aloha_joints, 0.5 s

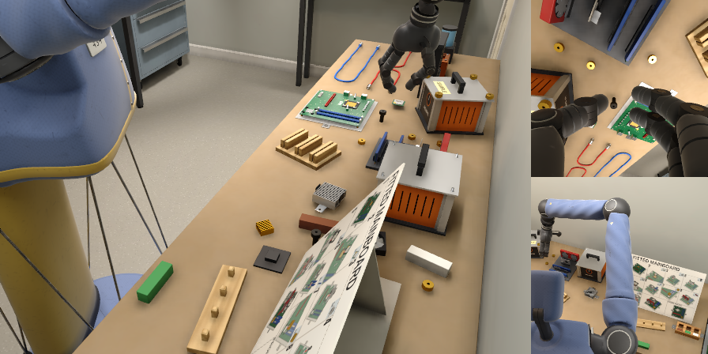R joints 114 8 -120 80 -52 33 -10, 866 128 182, -3 25 -97, -100 1 4, 27, tips 0 -26 177, 15 24 178, -15 24 178. Torso joints 648. Base. Camera 463 -979 662, 4 82 -57, 100 -4 1
[1.993, 0.137, -2.102, 1.393, -0.913, 0.584, -0.183, 0.18, 0.000, -0.026, 0.177, 0.015, 0.024, 0.178, -0.015, 0.024, 0.178, 0.648, 0.000, 0.000, 0.000]

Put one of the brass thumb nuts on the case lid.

[1.874, -0.113, -2.239, 1.046, -1.068, 0.606, -0.283, 0.17, 0.000, -0.025, 0.177, 0.015, 0.023, 0.178, -0.015, 0.024, 0.178, 0.648, 0.000, 0.000, -0.001]
